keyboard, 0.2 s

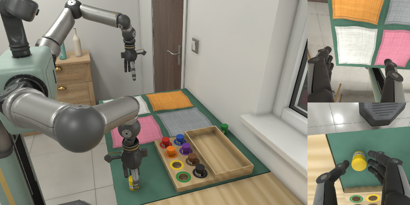R -93 674 670, 0 100 0, -27 0 96, 46, tips 0 -33 145, 23 31 146, 0 31 147, -23 31 146. L -143 494 1332, 0 100 0, 27 0 -96, 126, tips 0 76 145, 23 -74 147, 0 -74 147, -23 -74 147. Base. Camera 721, -1 46 89, 100 2 0

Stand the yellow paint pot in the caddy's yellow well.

R> x9 thumb 0 3 0 index 0 -3 0 middle 0 -4 0 ring 0 -4 0
